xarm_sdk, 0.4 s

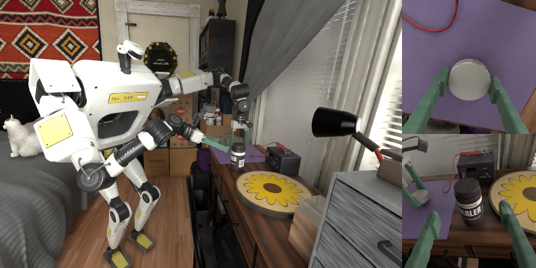R 617 167 934, 54 73 -42, 81 -59 0, 100. L 581 443 837, 0 -1 -100, -64 -77 1, 66. Camera 1020 -536 1225, -57 77 -29, 80 60 3
right.set_servo_cartesian([616.6, 166.8, 933.6, 179.8, -65.0, 54.1])
right.set_gripper_position(684)
left.set_servo_cartesian([580.5, 443.4, 837.1, 179.7, -0.1, -39.7])
left.set_gripper_position(450)

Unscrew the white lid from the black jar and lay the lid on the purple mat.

right.set_servo_cartesian([616.5, 166.8, 933.3, 180.0, -65.1, 54.0])
left.set_servo_cartesian([579.6, 445.6, 810.0, 179.8, -0.1, -40.2])
left.set_gripper_position(387)
